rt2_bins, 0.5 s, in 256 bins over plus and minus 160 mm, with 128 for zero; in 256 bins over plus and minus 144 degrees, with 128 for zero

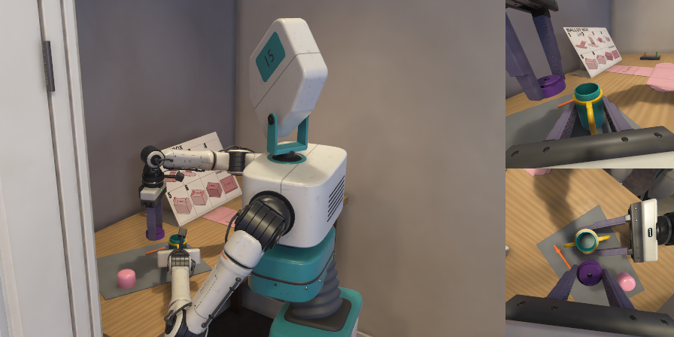R 542 -107 122, 0 0 -100, -25 97 0, 59. L 482 -143 55, 49 -82 -30, -86 -52 0, 58. Base. Camera -332 1264 913, 34 -88 -33, -93 -37 2

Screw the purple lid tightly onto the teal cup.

0 82 103 131 128 128 127 157 128 128 128 128 128 128 159 128 128 128
